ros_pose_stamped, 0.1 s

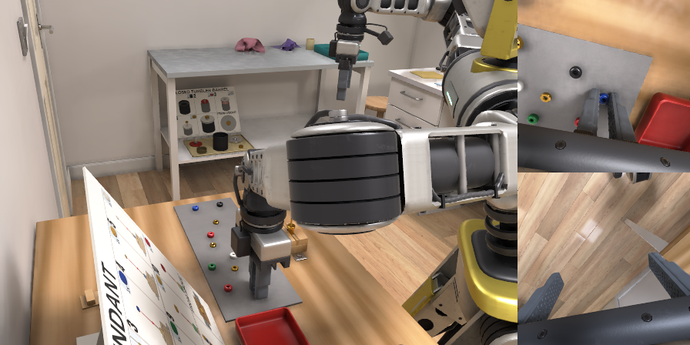R 308 -348 207, 0 0 -100, 0 100 0, 110. L 366 210 17, 1 1 -100, -61 79 0, 13. Base. Camera 230 778 506, 22 -87 -44, -96 -26 4
right_pose: {position: {x: 0.3084, y: -0.3485, z: 0.2071}, orientation: {x: 0.000, y: 1.000, z: 0.000, w: 0.000}}
right_gripper: {position: 0.1100}
left_pose: {position: {x: 0.3662, y: 0.2101, z: 0.0172}, orientation: {x: -0.322, y: 0.947, z: 0.002, w: 0.004}}
left_gripper: {position: 0.0128}
base: {forward: 0.0000, left: 0.0000, turn_left: 0.000}

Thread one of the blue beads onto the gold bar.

left_pose: {position: {x: 0.3661, y: 0.2095, z: 0.0227}, orientation: {x: -0.322, y: 0.947, z: 0.002, w: 0.004}}
left_gripper: {position: 0.0004}
